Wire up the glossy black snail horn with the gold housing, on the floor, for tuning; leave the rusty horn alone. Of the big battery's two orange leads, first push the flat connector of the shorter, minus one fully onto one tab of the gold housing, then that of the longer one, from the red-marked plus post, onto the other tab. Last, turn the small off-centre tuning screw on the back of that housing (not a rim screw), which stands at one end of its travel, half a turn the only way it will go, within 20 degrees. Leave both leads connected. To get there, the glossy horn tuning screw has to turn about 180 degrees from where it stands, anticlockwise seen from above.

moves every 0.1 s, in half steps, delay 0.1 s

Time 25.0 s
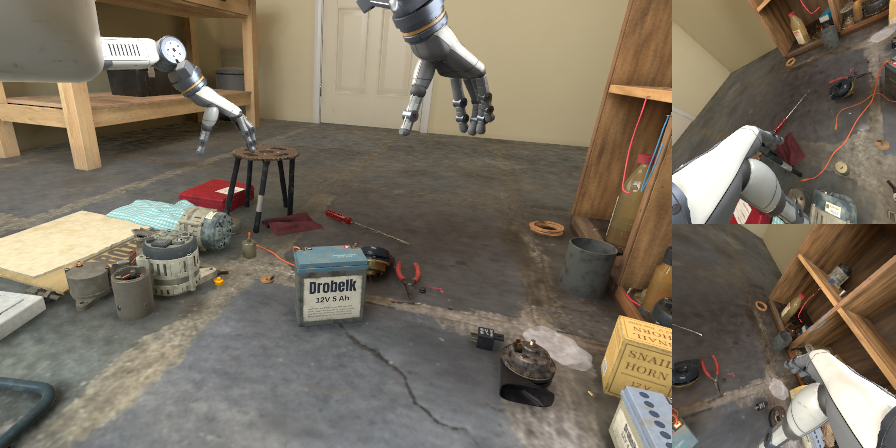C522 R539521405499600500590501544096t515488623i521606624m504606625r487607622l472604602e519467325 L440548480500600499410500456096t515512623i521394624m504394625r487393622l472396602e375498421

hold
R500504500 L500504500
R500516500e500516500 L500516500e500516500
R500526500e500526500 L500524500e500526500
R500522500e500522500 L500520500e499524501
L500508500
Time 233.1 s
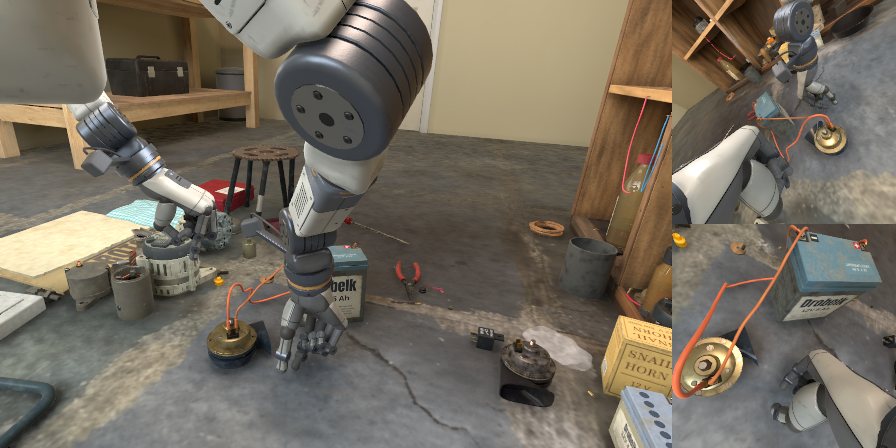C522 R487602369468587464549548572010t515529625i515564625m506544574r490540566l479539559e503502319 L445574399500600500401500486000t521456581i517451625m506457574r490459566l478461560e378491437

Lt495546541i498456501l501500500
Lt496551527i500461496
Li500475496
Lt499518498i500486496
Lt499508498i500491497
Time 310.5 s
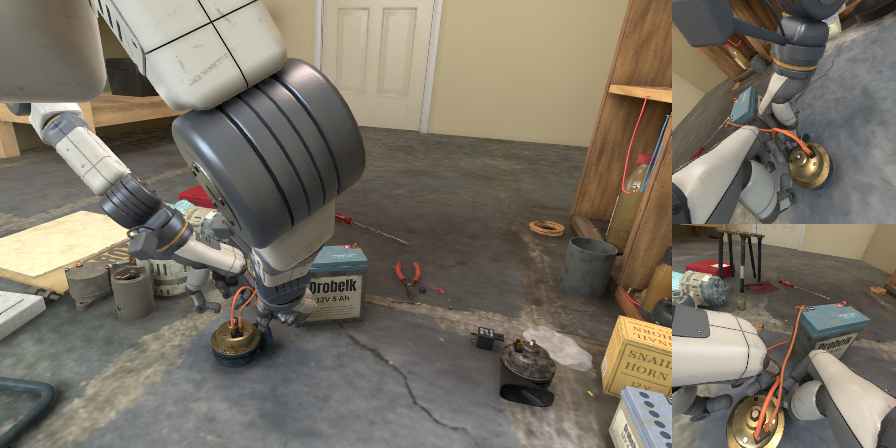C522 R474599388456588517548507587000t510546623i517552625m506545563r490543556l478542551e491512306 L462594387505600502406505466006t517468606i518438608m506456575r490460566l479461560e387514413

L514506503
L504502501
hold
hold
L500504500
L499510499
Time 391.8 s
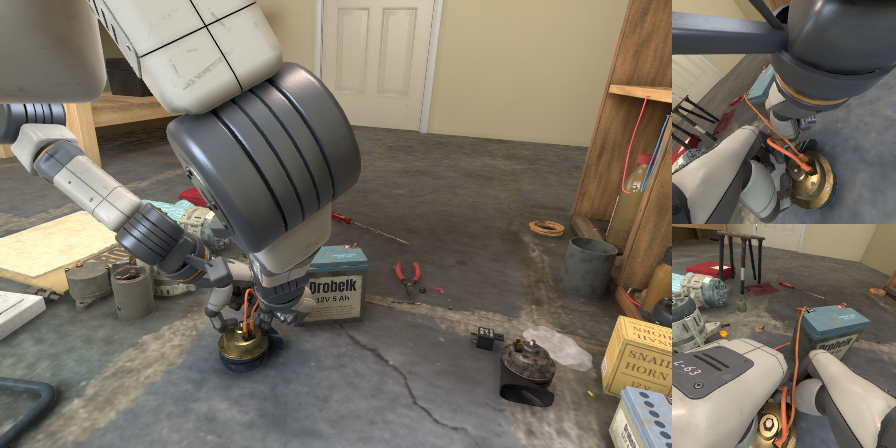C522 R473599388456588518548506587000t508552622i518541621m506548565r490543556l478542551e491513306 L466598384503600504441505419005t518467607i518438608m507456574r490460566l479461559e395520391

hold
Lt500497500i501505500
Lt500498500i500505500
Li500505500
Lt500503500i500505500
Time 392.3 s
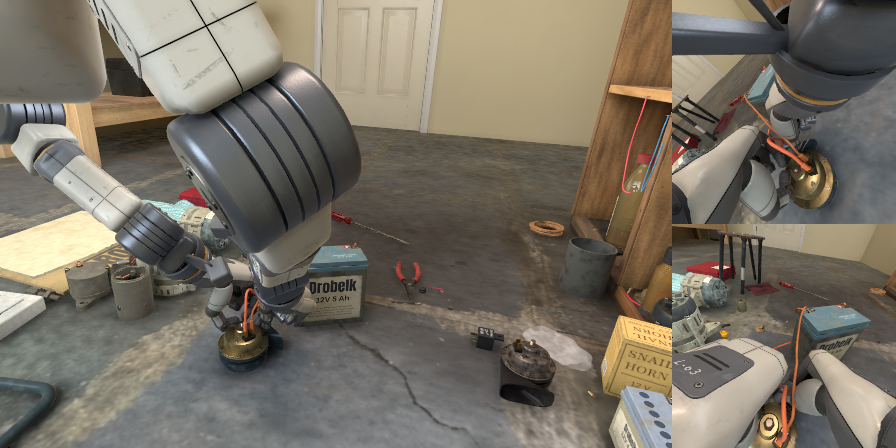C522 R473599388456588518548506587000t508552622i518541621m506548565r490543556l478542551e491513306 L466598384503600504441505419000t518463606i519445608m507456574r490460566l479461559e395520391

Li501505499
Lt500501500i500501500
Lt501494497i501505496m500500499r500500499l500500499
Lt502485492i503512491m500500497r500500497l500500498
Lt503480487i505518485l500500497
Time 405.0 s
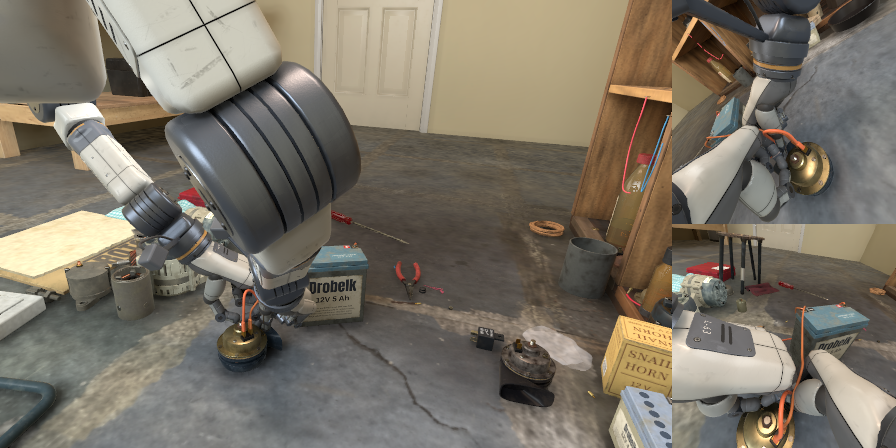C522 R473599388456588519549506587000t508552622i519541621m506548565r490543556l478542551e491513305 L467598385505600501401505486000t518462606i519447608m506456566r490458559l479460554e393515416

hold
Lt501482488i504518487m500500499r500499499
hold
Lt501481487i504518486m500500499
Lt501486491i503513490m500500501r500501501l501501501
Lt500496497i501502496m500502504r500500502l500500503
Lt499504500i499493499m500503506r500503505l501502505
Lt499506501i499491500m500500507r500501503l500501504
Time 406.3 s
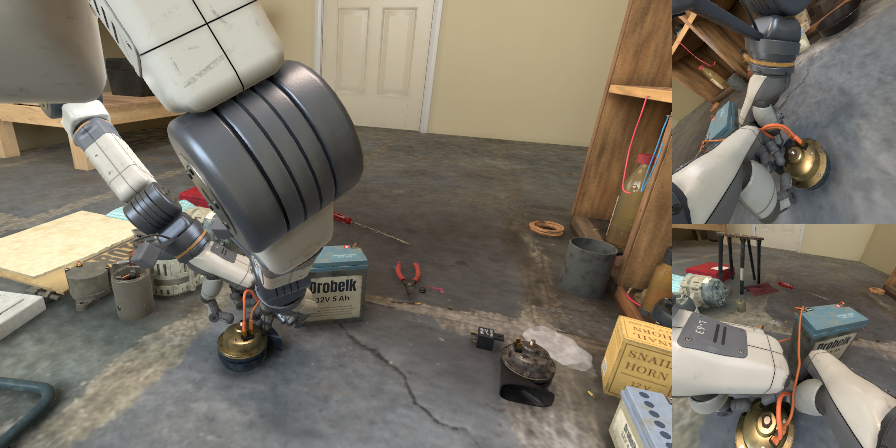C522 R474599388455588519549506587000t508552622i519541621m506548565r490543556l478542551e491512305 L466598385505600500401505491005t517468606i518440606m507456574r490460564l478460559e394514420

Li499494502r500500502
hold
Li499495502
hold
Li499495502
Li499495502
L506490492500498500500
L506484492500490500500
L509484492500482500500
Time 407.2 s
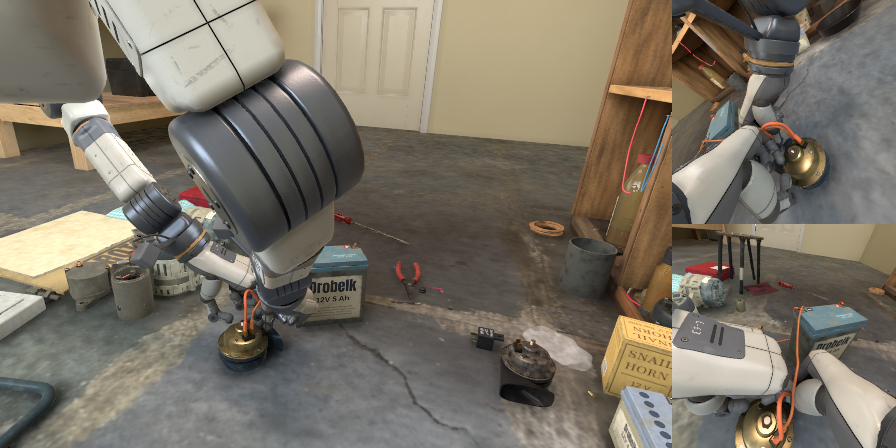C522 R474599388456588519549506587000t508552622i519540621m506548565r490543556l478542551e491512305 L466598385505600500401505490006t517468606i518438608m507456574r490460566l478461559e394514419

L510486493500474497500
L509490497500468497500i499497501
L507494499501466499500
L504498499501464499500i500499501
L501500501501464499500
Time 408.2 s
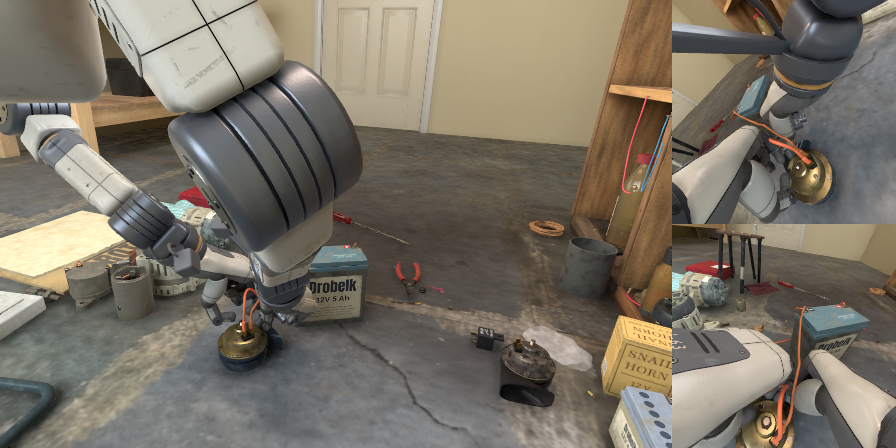C522 R474599388456588518549506587000t508552622i519540621m506548565r490543556l478542551e491512306 L466595384504600503423505437006t517467606i517436609m507456574r490460566l478461559e392518399

L499500499500468500500e515506469
L500500500500480500500
hold
hold
hold
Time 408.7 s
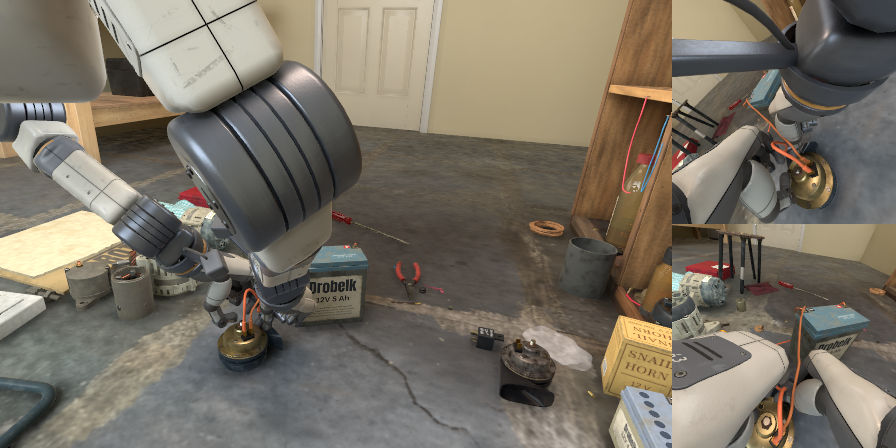C522 R474599388456588518549506587000t508552622i519540621m506548565r490543556l478542551e491512306 L466595384503600504439505421005t517467606i518438608m507456574r490460566l478461559e394520393

hold
hold
hold
hold
hold
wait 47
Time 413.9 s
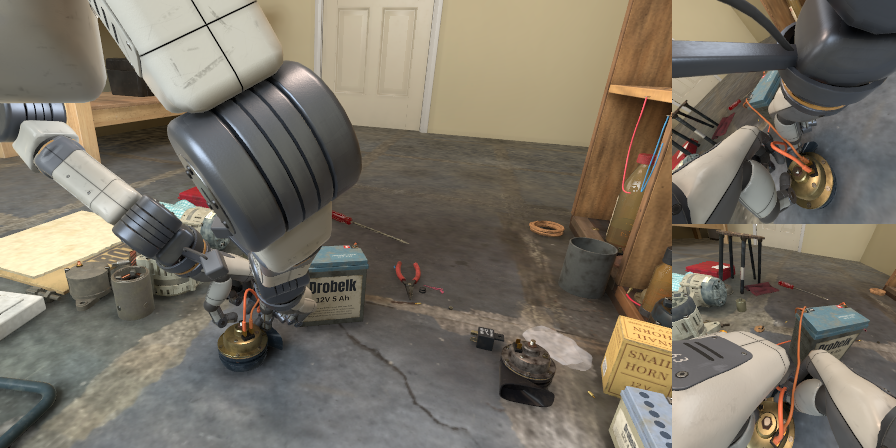C522 R473599388456588518549506587000t508552622i519540621m506548565r490543556l478542551e491513306 L466595384503600504438505421005t517467606i518438608m507456574r490460566l478461559e394520393

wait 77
L486492503500510500500
L473482507500520500500
L467480512500522500500
L466484516500524500500
L464486515499526501500
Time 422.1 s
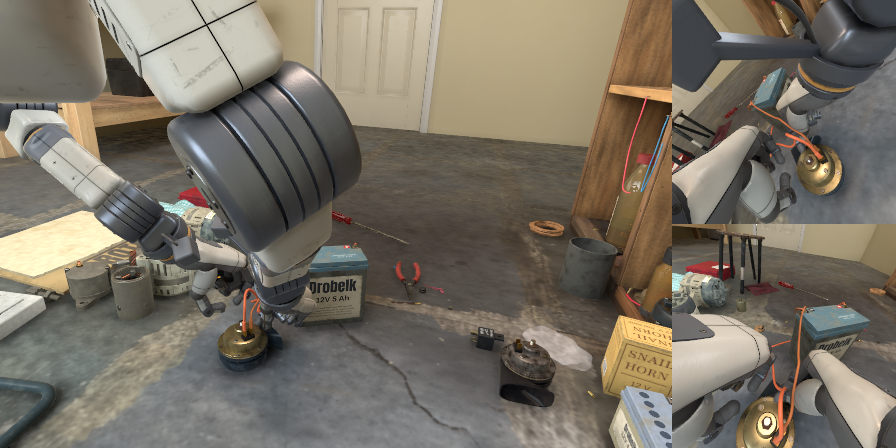C522 R473599388456588518549506587000t508552622i519540621m506548565r490543556l478542551e491513306 L461592386504600504428506431005t517467606i518438608m507456574r490460566l478461559e388517399

L469486514499522501500
L480490508500514500500
hold
hold
hold
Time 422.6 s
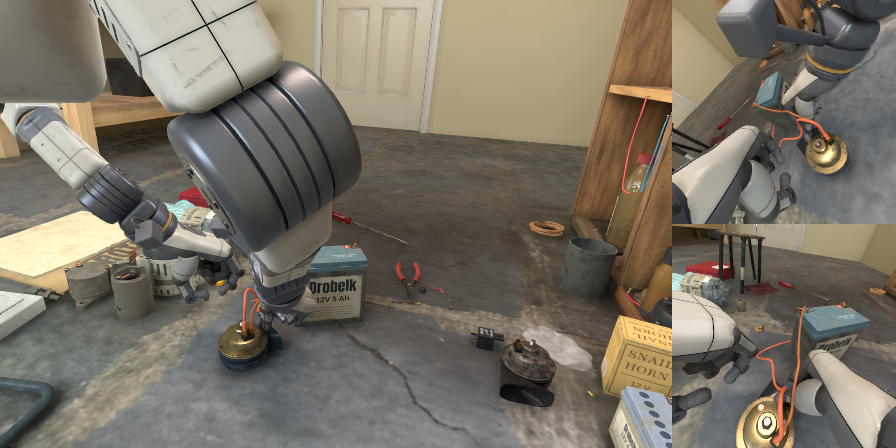C522 R473599388456588518549506587000t508552622i519540621m506548565r490543556l478542551e491513306 L455589389504600503419505441005t517467606i518438608m507456574r490460566l478461559e381512408

hold
hold
L500502503
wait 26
R500506494
R503496497
R506490500500496500500
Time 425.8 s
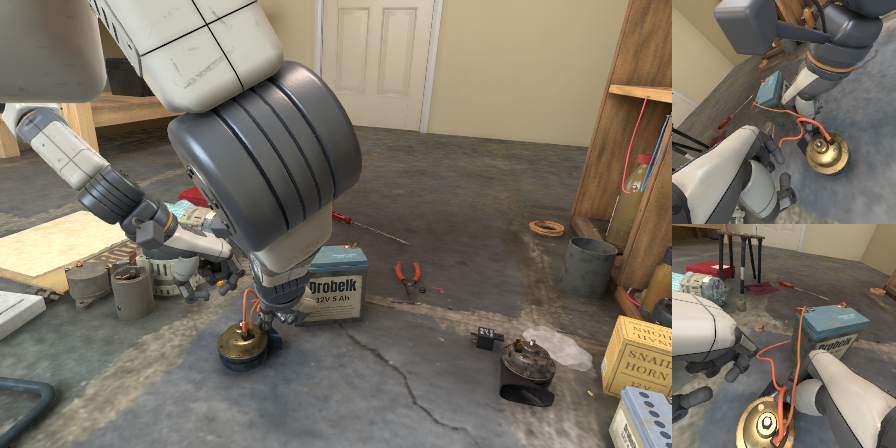C522 R473599388456588518548507587000t508552622i519540621m506548565r490543556l478542551e491512306 L455589389504600503419505441005t517467606i518438608m507456574r490460566l478461559e381512408

R504488501503490500500
R507494499501478501500
R507500496500472503500t507494503i498511505
R510502496500482500500t509516494i502489495m501498500
Rm501498499
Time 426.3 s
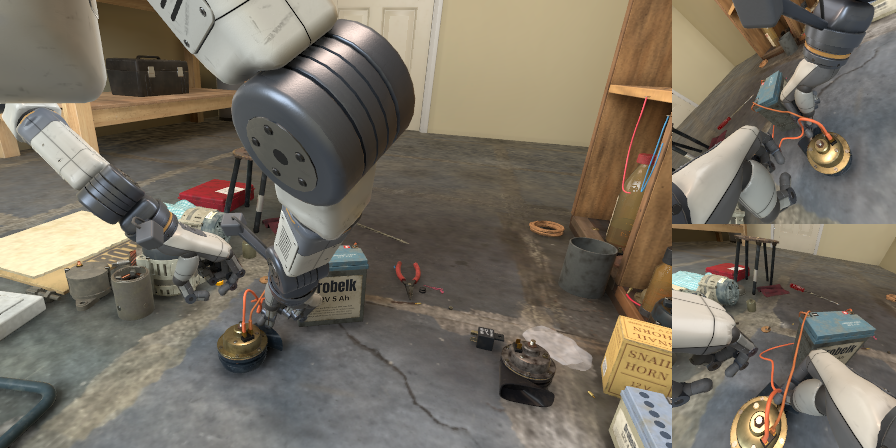C522 R475597387454588512535506593000t507551622i519541621m506548565r490543556l478542551e500506312 L455589389504600503419505441005t517467606i518438608m507456574r490460566l478461559e381512408

R500500500
Rt507492502i498510504m500496501r500499503l501499503
Rt507491502i499511504m500496504r500498505l501498505
Rt507491501m500496506r500498507l501498506
Rt507496501i500507503
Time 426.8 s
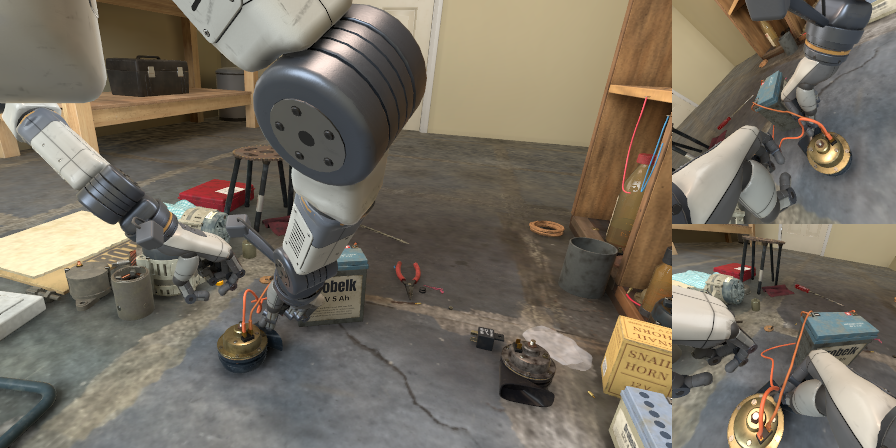C522 R476597387454588510533506594000t507549622i518542622m506545566r490542559l479540553e501505314 L455589389504600503419505441005t517467606i518438608m507456574r490460566l478461559e381512408

Rt506493502i500509503m500499504r500500503l500500503
Rm500500503r500500502l500500502
Rt505498500i500505502m500500502
R500502500i501505502m500500499r500500499l500500499
R501506499m500500497r500500498l500500498
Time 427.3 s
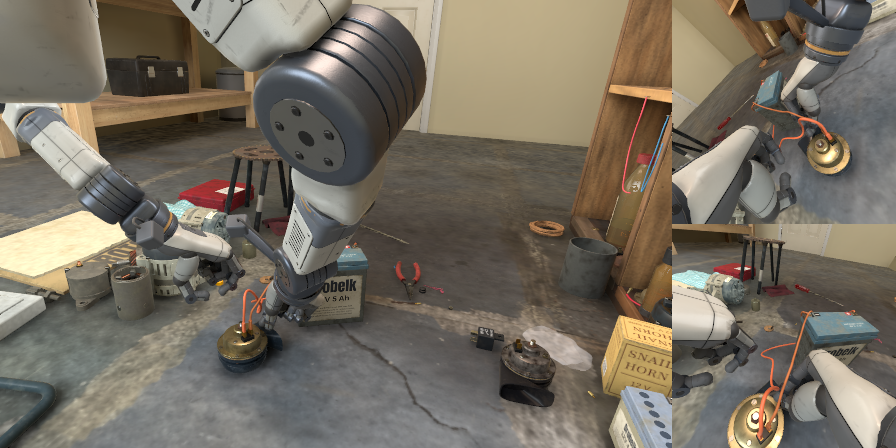C522 R476597387454588510533506594000t508548621i519543623m506543573r490541565l478539559e501505314 L455589389504600503419505441005t517467606i518438608m507456574r490460566l478461559e381512408

R501508499r500500497l501500497
R501508499t504497501m500500497l501501498
R501508499r500501498
R501510499t503497501i501506502
R501508499l500500499
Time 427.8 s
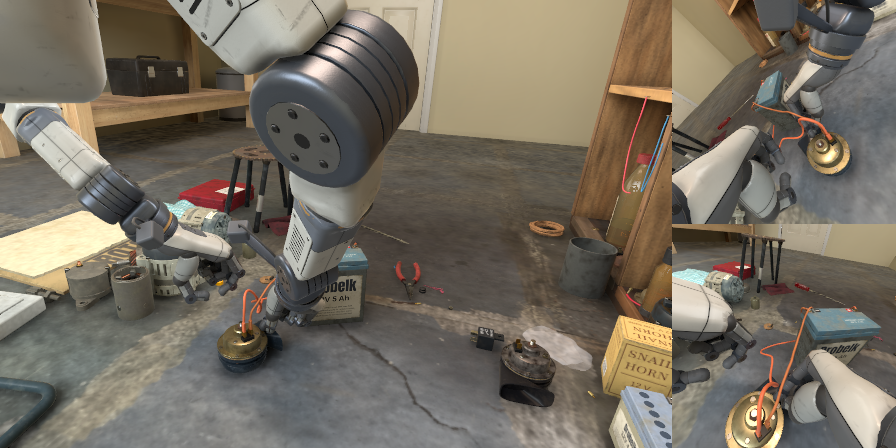C522 R476599387453588511533506594000t509548620i520543623m506543569r490541561l479540555e500505315 L455589389504600503419505441005t517467606i518438608m507456574r490460566l478461559e381512408

Rt503502501i502503502
hold
Rt502501501m500501499
Ri501503501
Rt501503499i501500500
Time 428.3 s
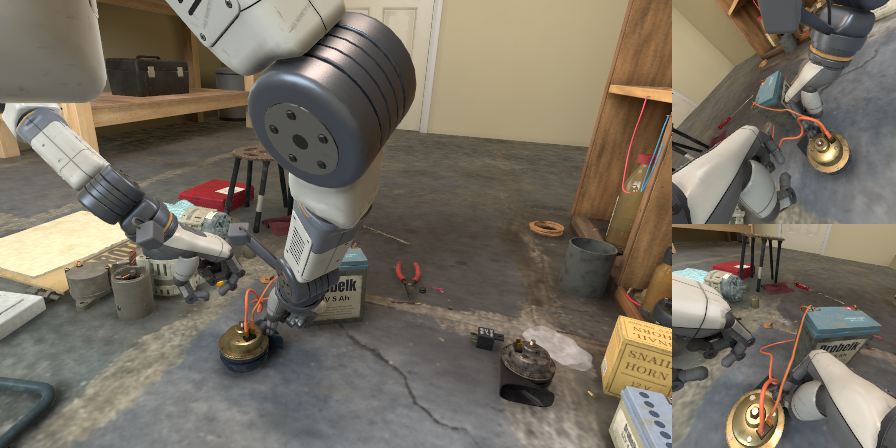C522 R476600386453588511533506594000t510549621i521544623m506544568r490541561l479540555e500506315 L455589389504600503419505441005t517467606i518438608m507456574r490460566l478461559e381512408

Rm500500501l500500501
Rr500500501
Rt501502499
hold
L504502499500498500500
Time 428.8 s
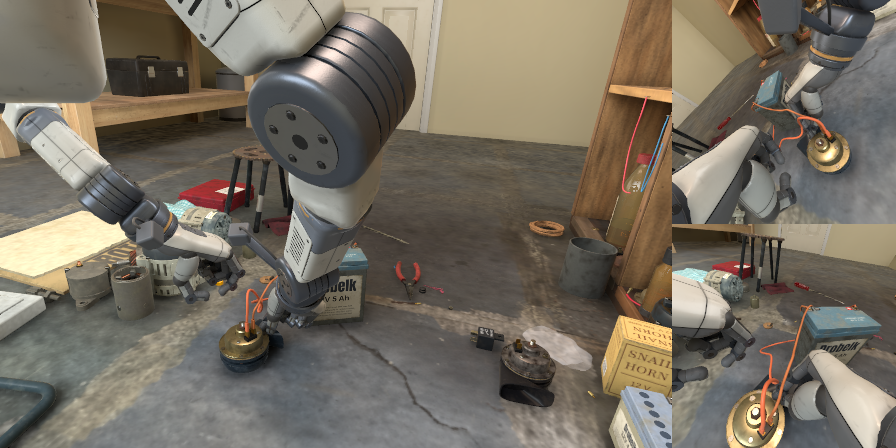C522 R476600387453588511533506594000t510550621i522544623m506544569r490541562l478540556e500506315 L455589389504600503419505441005t517467606i518438608m507456574r490460566l478461559e381512408

Rt501499500i500503501r500500499 L516506493500490500500
R499504499m500500499l501500499 L527512488500480500500
L530514485500478500500
R499504499i500502501 L528514486500478500500
R499506499 L526514489500478500500
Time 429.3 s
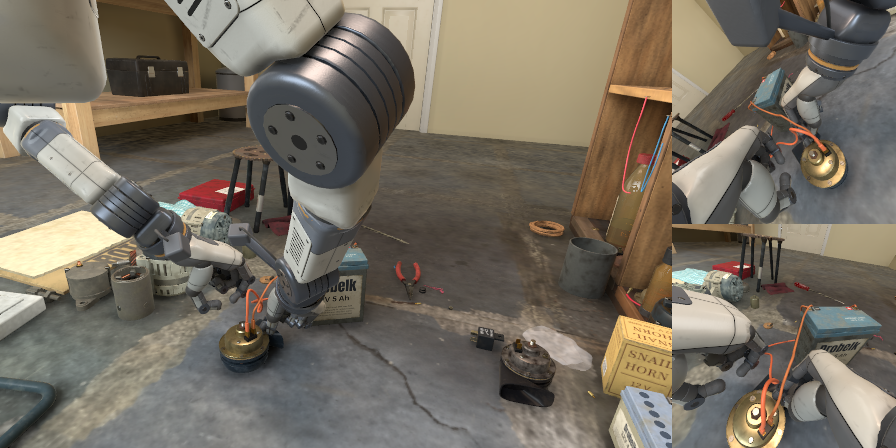C522 R476600387453588511533506594000t510549620i522545624m506544568r490541561l479540555e500506315 L461592386504600503428505431005t517467606i518438608m507456574r490460566l478461559e386516401

L526512492500478500500
R499506499t501503500i501499500 L520512495500480500500
R499508499m500500501l500500501 L516512496500482500500
Rt501503499r499500501 L509506497500490500500
L501502499
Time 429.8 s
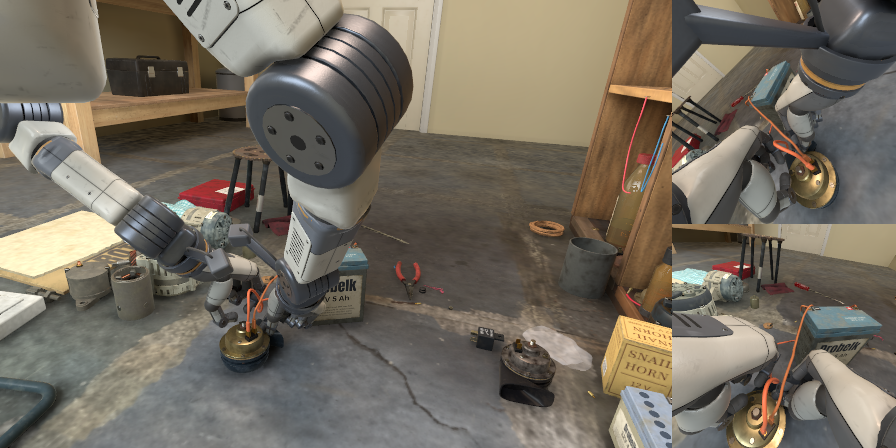C522 R476600387453588511533506594000t511550621i523545624m506544568r490541561l479540555e499506315 L466595384503600504442505418005t517467606i518438608m507456574r490460566l478461559e394520391

hold
Rt500502499 L500500500500500500500
hold
hold
hold
hold
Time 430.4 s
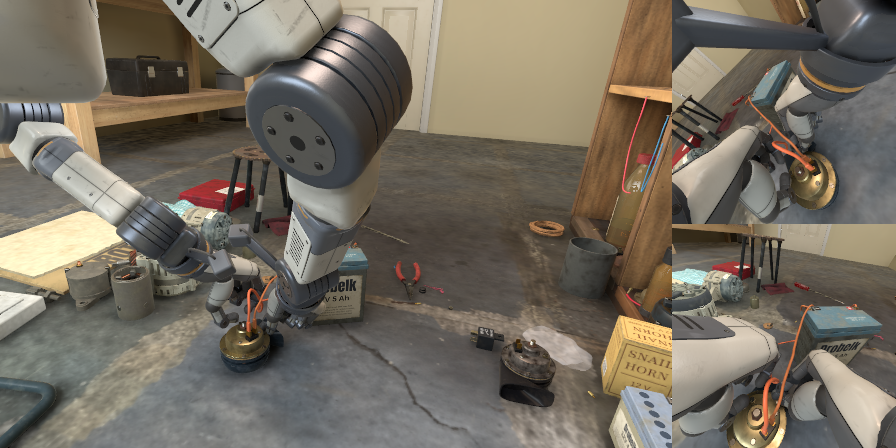C522 R476600387453588511533506594000t511550621i523545624m506544569r490541562l479540556e499506315 L466595384503600504443505418005t517467606i518438608m507456574r490460566l478461559e394520390

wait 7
Ri501500500
hold
hold
hold
Ri499500500
hold
hold
hold
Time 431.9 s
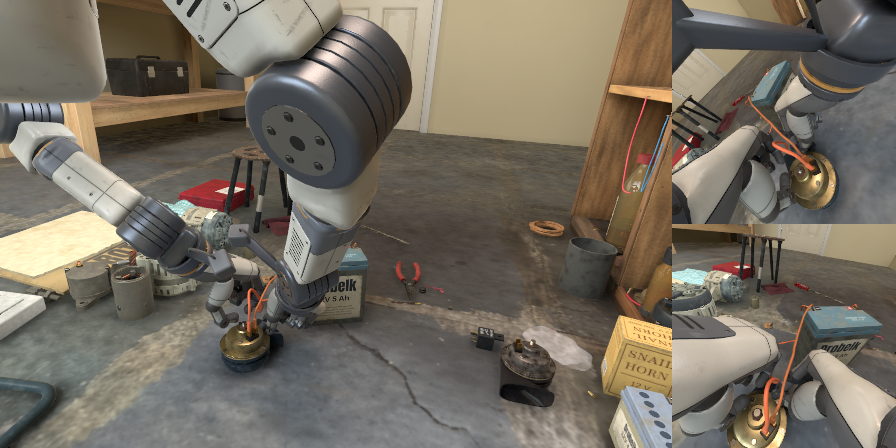C522 R476600387453588511533506594000t511550621i523545624m506544569r490541562l479540556e499506316 L466595384503600504443505418005t517467606i518438608m507456574r490460566l478461559e394520390

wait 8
Ri500499500
hold
hold
hold
hold
hold
Rt501503499i500498499
Rt501504499i500497499m500500499r500500499l500500499
Rt501505498i500497499
Rt500502499i499501500
hold
Rm500500501l501500500
hold
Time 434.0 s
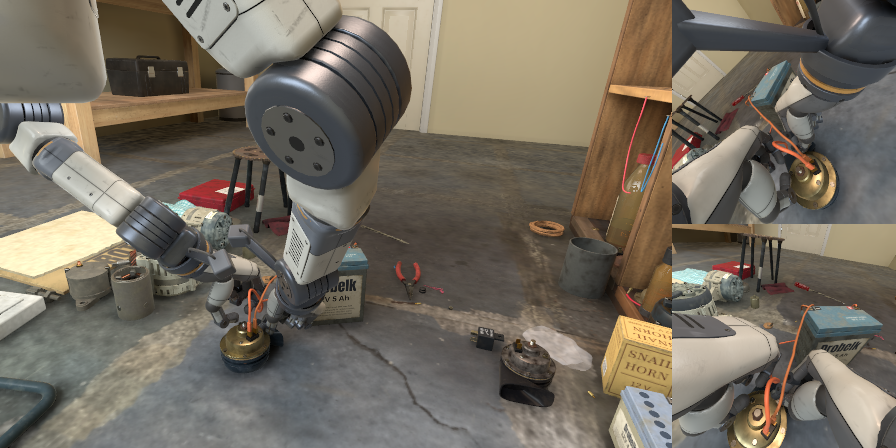C522 R476600387453588511533506594000t511550620i523544623m506544568r490541561l478540555e499506316 L466595384503600504443505418005t517467606i518438608m507456574r490460566l478461559e394520390

Rr500500501
Rl500500501
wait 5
L499502499500486500500
L499504499500474500500
L500506497500474500500
L500506500500480500500
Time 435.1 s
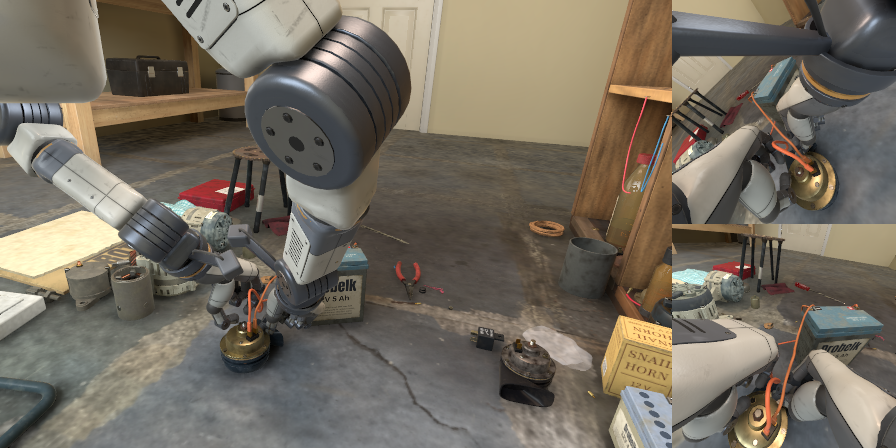C522 R476600387453588511533506594000t511550620i523544623m506544569r490541562l478540556e499506316 L466596384502600504451505413005t517467606i518438608m507456574r490460566l478461559e396520387

Ri501500500 L500508500e513504496
L500510500500496500500
hold
hold
hold
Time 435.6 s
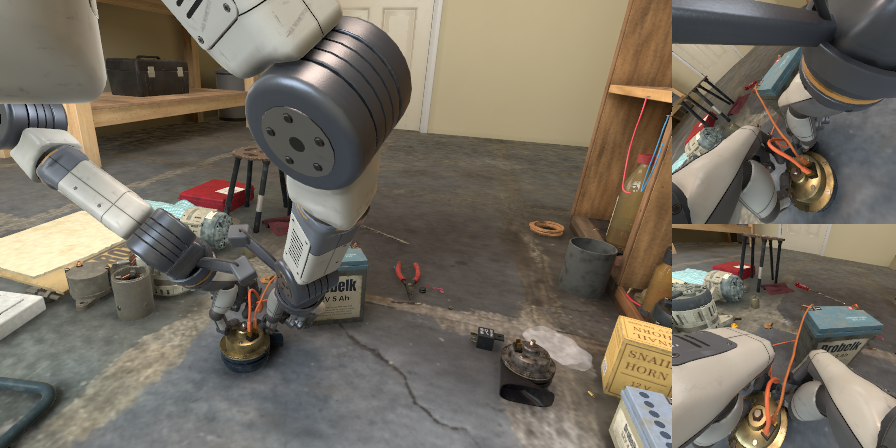C522 R476600387453588511533506594000t511550620i524544623m506544569r490541562l478540556e499506316 L466598384502600505460505409005t517467606i518438608m507456574r490460566l478461559e399521385

hold
Lt500497500i501505499
Li501506499
hold
Lt500498500i500505500
Rt501502499 Lt500503500i500504500
Li500504500
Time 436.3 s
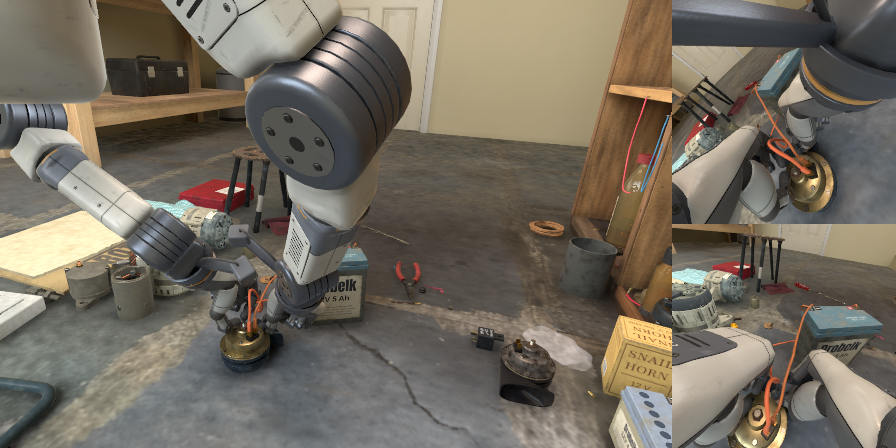C522 R476600387453588511533506594000t511550620i524544623m506544569r490541562l478540556e499506316 L466598384502600504460505409000t517464606i519445608m507456574r490460566l478461559e399521385

Lt501499499i501502499
Rt499502499i500501500 Lt502490496i502507495m500500498r500500498l501500499
Lt502482491i503514490m500500497r500500497l501500497
Lt503477485i504518486m500500497
Lt503481487i503514489m500500497r500500497
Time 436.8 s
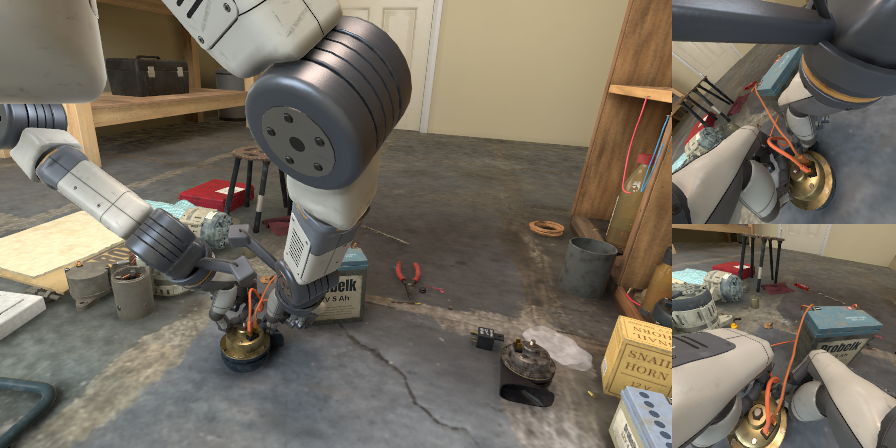C522 R476600387453588511533506594000t511550620i524544623m506544569r490541562l478540556e499506316 L466598384502600504460505409000t518462605i520451605m507456571r490460564l479461557e399521385

Lt503484491i503513491m500500497r500500497l501500498
Lt502489494i502510494m500500497l500500498
Lt501493497i501506497m500500497r500500497l500500498
Lt501498499i501502499m500500497l500500498
Lt500501500i500499501m500500497r500499497l500499498
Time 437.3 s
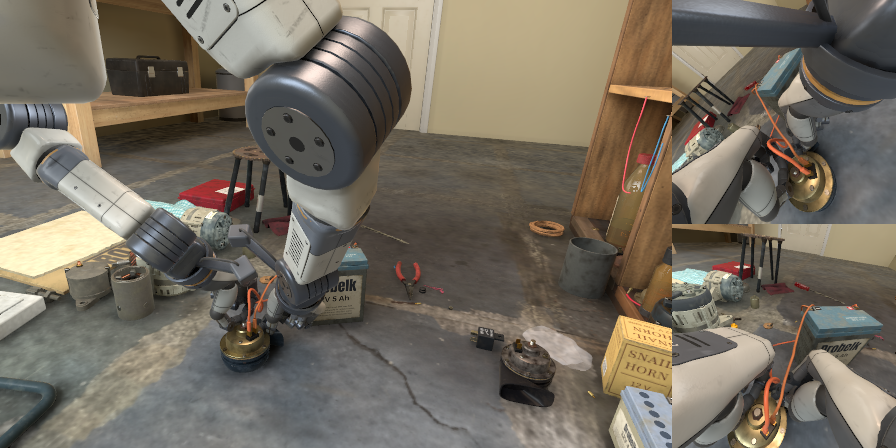C522 R476600387453588511533506594000t510550620i523544623m506544569r490541562l478540556e499506316 L466598384502600505460505409000t517460605i520451606m507456567r490460560l479460554e399521385

Lm500500497
Lm500500499r500499499
Lt500502500i499496500m500500503r500500502l501500502
Lt500505501i498491501m500501507r500501504l500501504
Lt500507501i498489501m499501509r500501507l501502504
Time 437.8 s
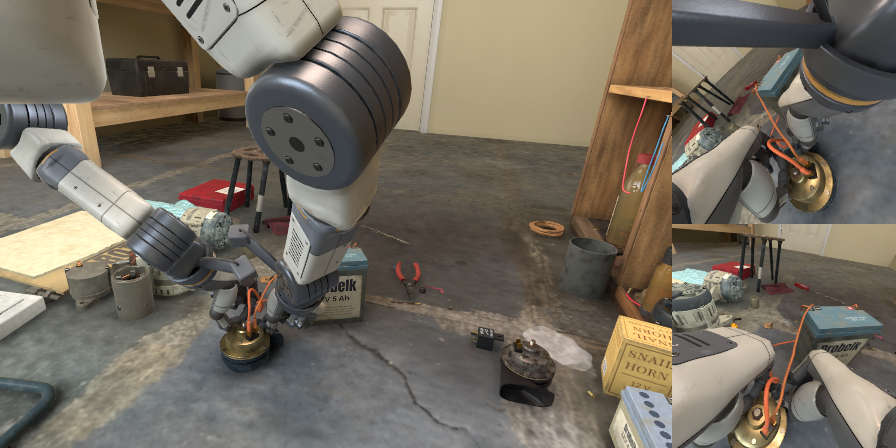C522 R476600387453588511533506594000t510550620i523544623m506544569r490541562l478540556e499506316 L466598384502600505460505409000t517462605i520448607m507456566r490459559l479460554e399521385

Lm499500506l500501505
Lt501504501m500500502r499499503
Lm500500501r500500502l500500502
Lt501500501m500500501r500500501l500500501
hold
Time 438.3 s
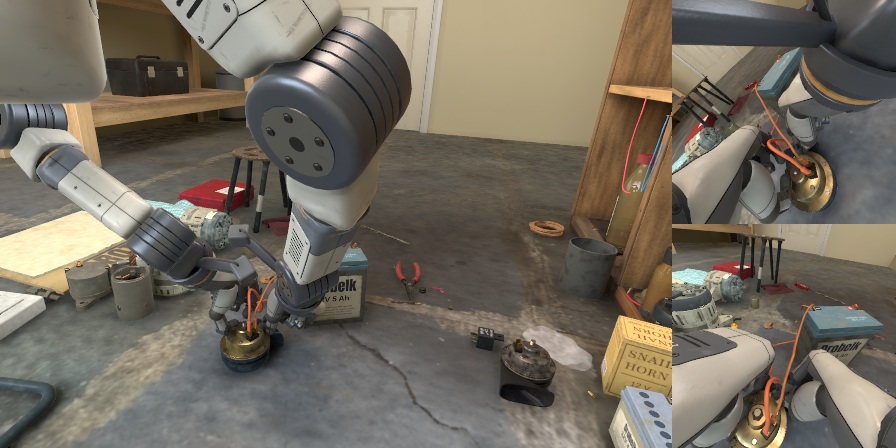C522 R476600387453588511533506594000t510550620i523544623m506544569r490541562l478540556e499506316 L466598384502600505460505409006t517469606i518438608m506457573r490460565l479461559e399521385

hold
Lt501499500
hold
hold
Lt501499499
hold
hold
Lt500499500
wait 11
Lt501499499
hold
hold
hold
hold
Rt500502499i500501500
hold
hold
Lt500500499
hold
hold
hold
hold
hold
hold
hold
hold
Rt501502499
hold
hold
hold
Lt500500501
hold
hold
hold
hold
Lt501501500
hold
hold
L501502499500512500500
L501504499500522500500
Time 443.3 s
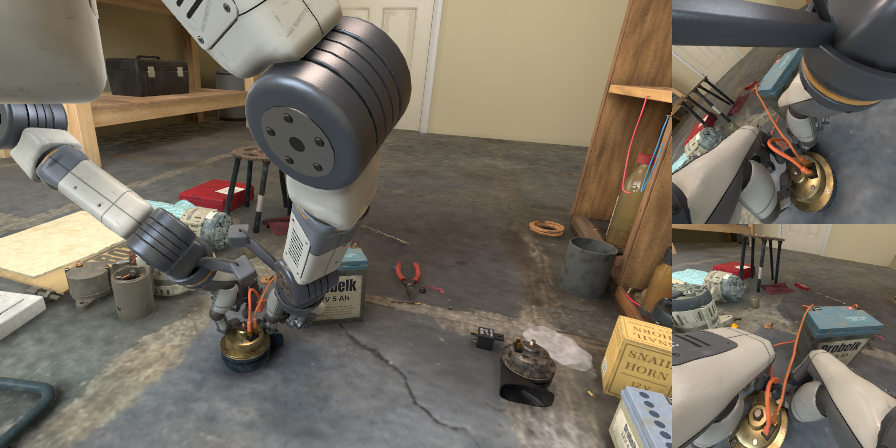C522 R476600387453588511533506594000t510550620i523544623m506544569r490541562l478540556e499506316 L466598384502600504459505409005t518467605i518438608m506457574r490460566l479461560e399521385

L501502499500516500500
hold
hold
Lt499496500i500504500
Lt499496501
hold
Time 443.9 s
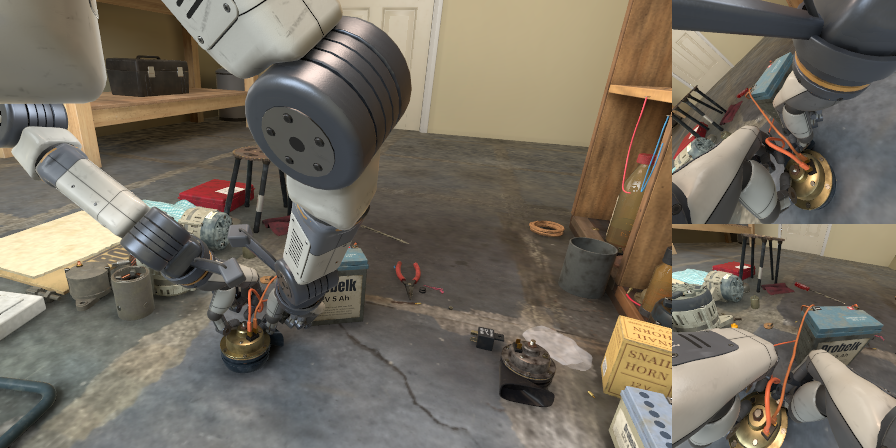C522 R476600387453588511533506594000t510550620i523544623m506544569r490541562l478540556e499506316 L466598384503600504450505413004t518467605i518438608m506457574r490460566l479461560e397520388

Lt500498501i500504500
Li501504500
Lt501504500i501504500
L499502501i501504500
Lt501500499i500501499
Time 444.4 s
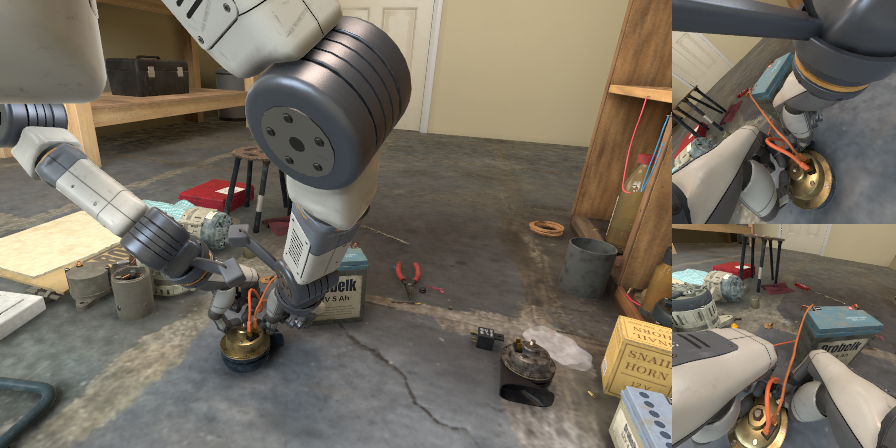C522 R476600387453588511533506594000t510550620i523544623m506544569r490541562l478540556e499506316 L466598384503600504450505413000t517464607i519444608m506457574r490460566l479461560e397520388

Lt500495498i500503497m500500499r500500499l500500499
Lt500493498i500503497m500500497r500499498l500499498
Lt500494498i500504498r500500497
Lm500500497l501499498
L500500500t501495498i501504498r500500498
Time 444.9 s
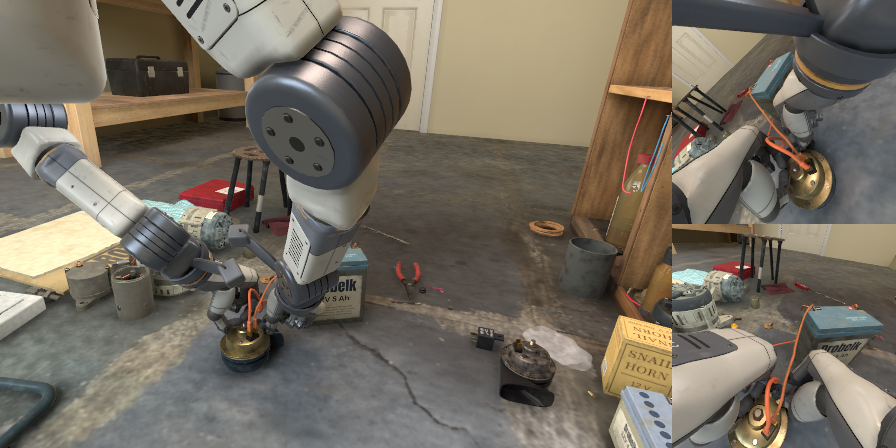C522 R476600387453588511533506594000t510550620i523544623m506544569r490541562l478540556e499506316 L466598384503600504450505413000t518463606i519447607m506457572r490459564l478460558e397520388

Lt501494497i501506497l500500498
Lt501493497i501507497m500500499l500500499
Lt501492496i501507496r500499499
Lt501491496i502508496m500500499l500500499
Lt501490495i502509495
Lm500500499r499500499
L500502500500504500500t501489494i500510494
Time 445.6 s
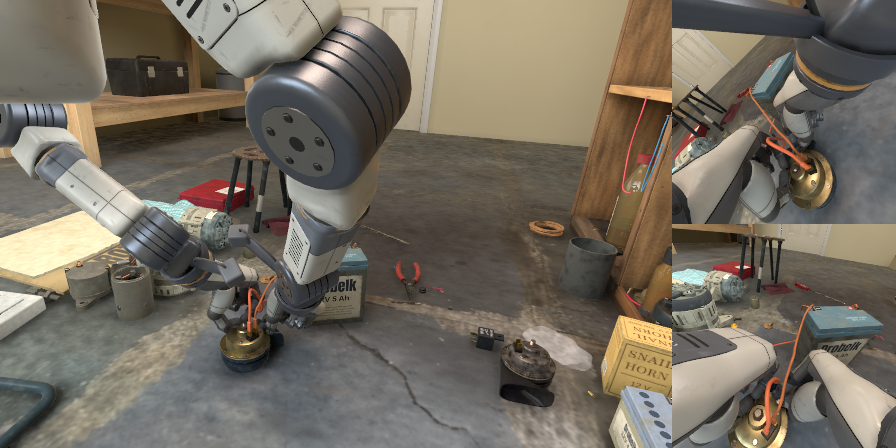C522 R476600387453588511533506594000t510550620i523544623m506544569r490541562l478540556e499506316 L466598384502600504450505413000t518463606i521447608m506457569r490459561l478460555e397520388

L500502500500514500500
L499502501500526500500t502488493i502511493m500500499
L499502501500530500500
L499502501501530501500t502487492i502512492r500499499l501500499
L500502500501532501500
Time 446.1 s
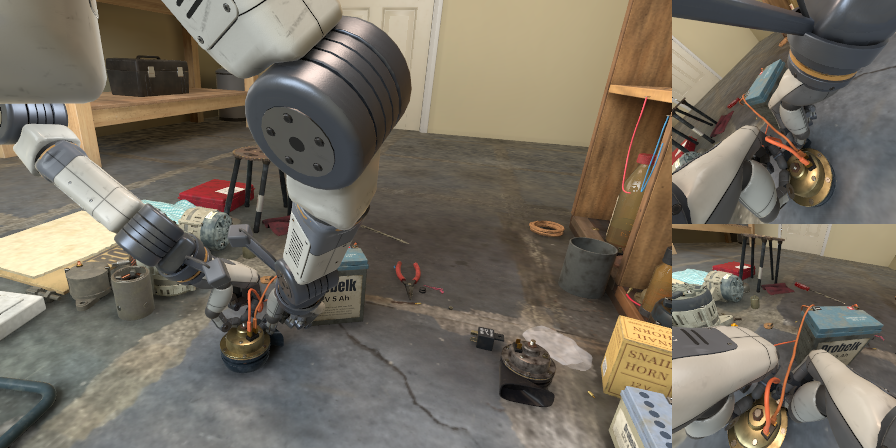C522 R476600387453588511533506594000t510550620i523544623m506544569r490541562l478540556e499506316 L466598384504600504437505422000t518463606i519447608m506457568r490459561l478460555e395520392

L500502500500532500500t502486492i502513491m500499499
L500502500499530501500t502484491i502514491r500500499l500499499
L500502500499530501500
L499502501500532500500t502483490i503515490m500500499r500500499
L499502501500532500500e501492544
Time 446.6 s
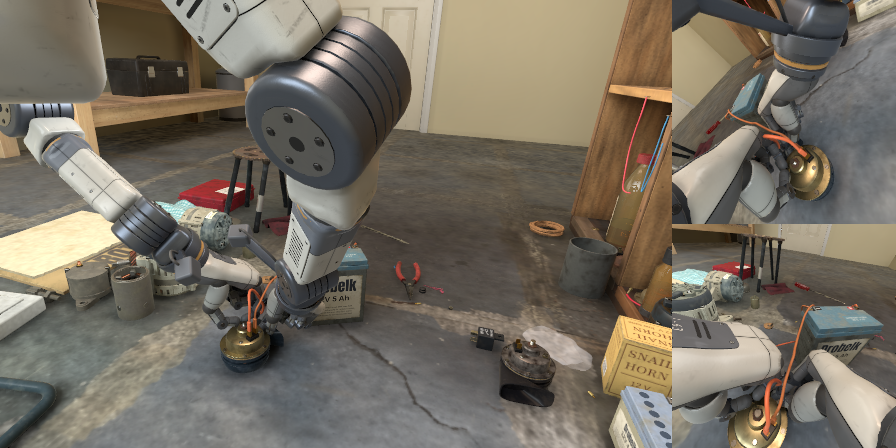C522 R476600387453588511533506594000t510550620i523544623m506544569r490541562l478540556e499506316 L467598384504600503418505444000t518463606i519447608m506456567r490458559l478459554e392519401

Ri499500500 L499504501500530500500t502482488i504517488m500500499r500499499
L499504501500530500500
L499504501499532501500
L499504501500532503500t502480487i504518487m500500499r500500499l500500499
Rt501500500i500503501r500500499l501500499 L499504501501530501500
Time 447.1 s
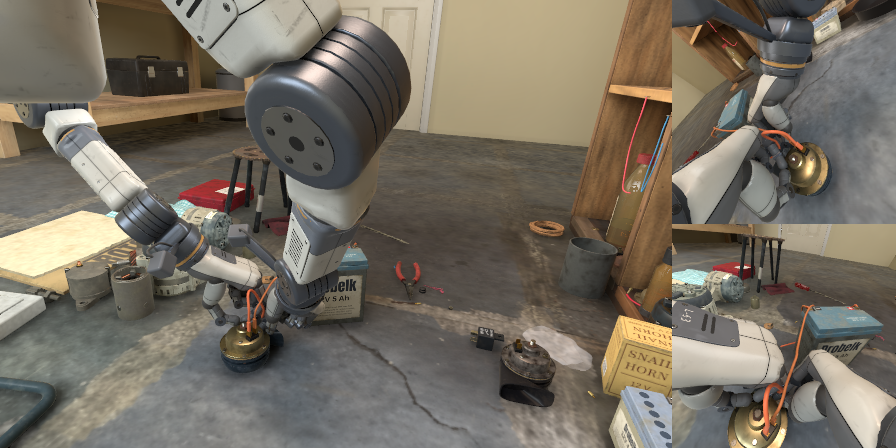C522 R476600387453588511533506594000t510549620i522544624m506544569r490541562l478540556e499506316 L467598384505600501405505470000t518462606i519447608m506456566r490458559l478459553e393516412

Rm500500499 L496504501500530500500t503479486i505519486m500500499r500500499
L496504501500532500500
Ri500502501 L497504500501532501500t503478485i505520485m500500499
L499504501500532503500
L497504503499528501500t503477484i505521484r500499499l501499499
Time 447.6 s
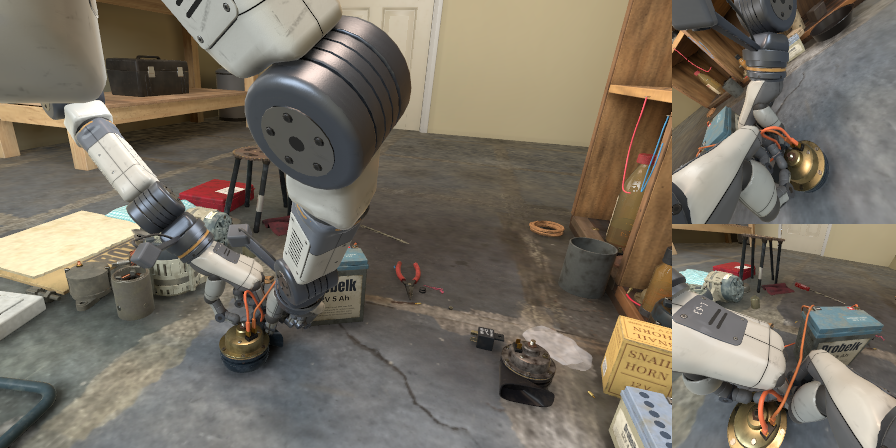C522 R476600387453588511533506594000t510549620i522545624m506544568r490541561l479540555e499506316 L467598384506600500400506499000t518462607i519447608m506456565r490458558l478459552e395514420

Rt502504499i500498499m500500501 L496504501500516500500t503477483i505522483
Rt503504500
Rt504504500i499497499r500500501 Lt504476482i506523481m500499499r500500499
R501506496t504504500l500500501
Rt504504500i498496498 Lt503476483i505522482
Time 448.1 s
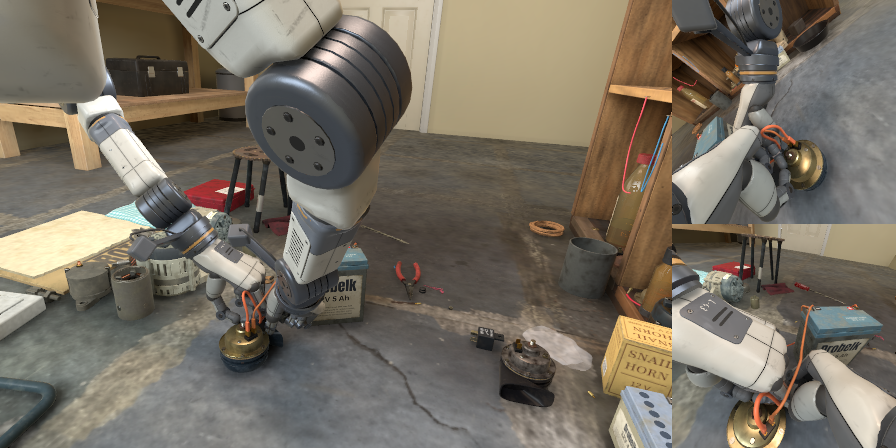C522 R476600387453588511533506594000t511550621i522546624m506544569r490541561l479540555e499506315 L468598384506600499401506512000t518462607i519447608m506455564r490457557l479458551e398512425

Rt504504500i498496498 Lt502483488i504515488m500500502r500501502l500501501
Rt504505500 Lt501496497i501502496m500501507r500502506l501503503
Rt504506499i498494497r500500499l501500499 Lt500505499i499493499m500502509r500502508l500501505
Rt505507499i499493497m500499499 Lt500506500i499492500m500501504l500501504
Rt506509498i499491496m500499498r500500498 Lt499507501i499492501m500500502r500501504
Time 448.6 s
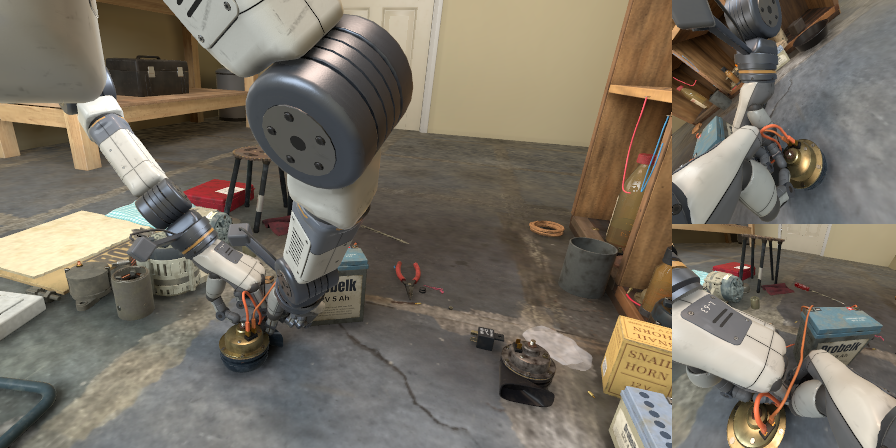C522 R476600387453588511533506594000t510550622i520546624m506544569r490541562l479540556e499506315 L467598384505600500401505512000t518461605i519445607m507456569r490459562l479460554e398512425

Rt505500500i499500500m500500497r500501497l500501498 Lt499503501i499494501m500500502r500500502l500500502
Rt504493501i498506502m500499499r500500499l500500499 Ll500500502
Rt505493501i500506502m500499501r500500503l500499502
Rt505497500i501502501m500499503r500499504 Lm500500502
Rt505503500i501498499m500500501r500500502 Li500499500l500500501
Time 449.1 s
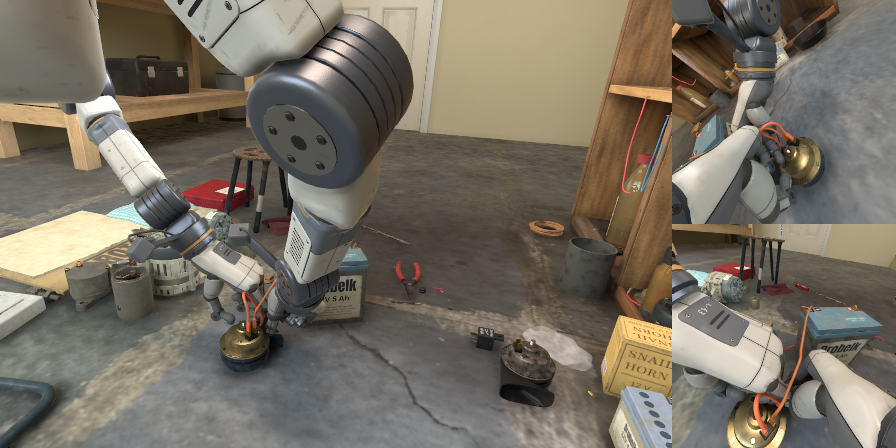C522 R476600387453588511533506594000t509548622i519546624m506544569r490541560l479540554e500506315 L467598384505600499401505512006t517467607i518437608m507457573r490460566l478460558e397512424

Rt506506500i501495498 Li500500501
Ri500496498 Li500501500
Rr500500499l500501499 L501498499l501501501
Rt505505499 L500492497500496500500
Ri499495498 L499488496500490500500i500501500
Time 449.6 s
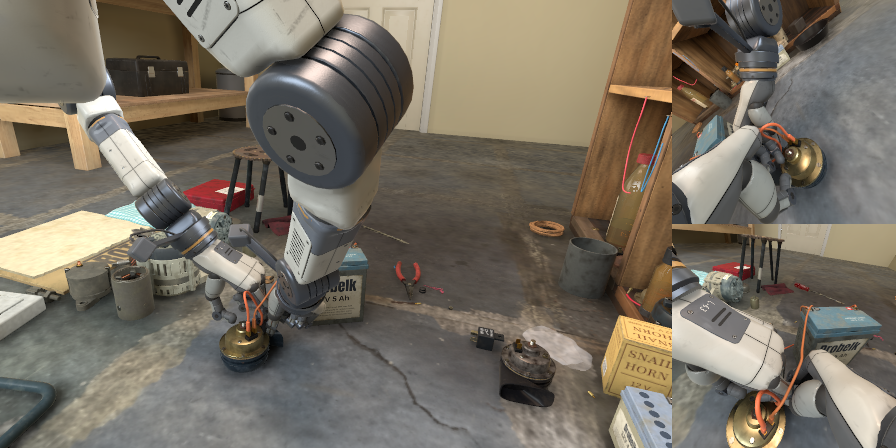C522 R476600387453588511533505594000t510549623i520545624m506544570r490541562l478540556e499506315 L467598385505600500401505511006t517468607i518437608m507457574r490460566l478460559e397512425

Rt506506499 L499488496500482500500i500501500e490504490
Ri499495498 L499492499500474500500e490506481
Rt506506499i500495498 L499498499500470500500e486510469
Rt505502499i500498499m500499498r500500499 L500500500500466500500i500501500
L499500501500466500500
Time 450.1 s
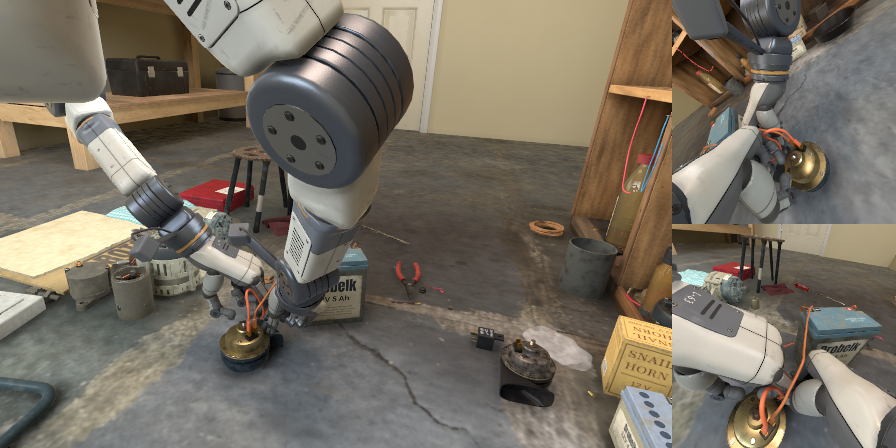C522 R476600387453588511533506594000t509549623i519546624m506545570r490541561l478540556e499506315 L467596384505600500400505492005t517467607i518438608m507457574r490460566l479461560e394514420

Ri501499499l501500499 L499500499500466500500
Rt504502500i501499500 L499500499500464500500t501500500
Rt504502500i501499500 L499500499501464501500
Ri501499500 L500500500503466500500
Rt503502499 L500500500501466499500
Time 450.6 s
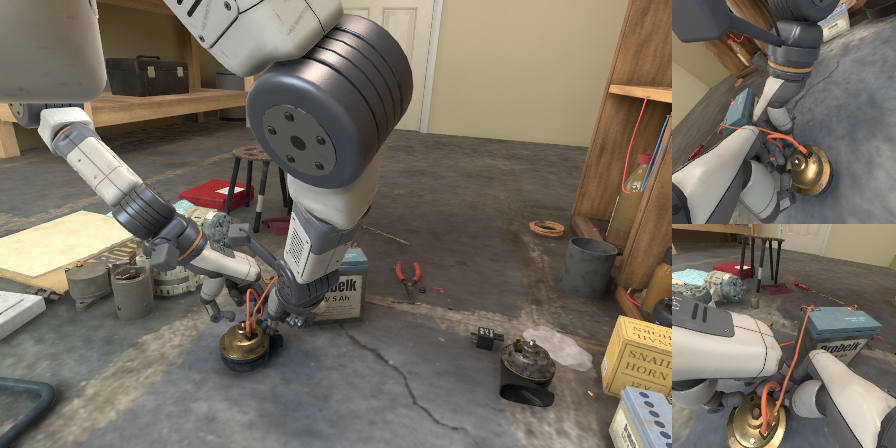C522 R476600387453588511533506594000t510549623i520545624m506544569r490541561l479540555e500506315 L466596384504600502409505459005t518467607i518439608m507457574r490460566l479461560e391517408

Rt503505498i500496498l500500501 L499500499500464500500
Rt504505498r500500501 L500500500500464500500e509508463
Rt504505499 L499500499500466500500
Ri499496498m500500501 L500500500500466500500
Ri498496498 L500500500500466500500
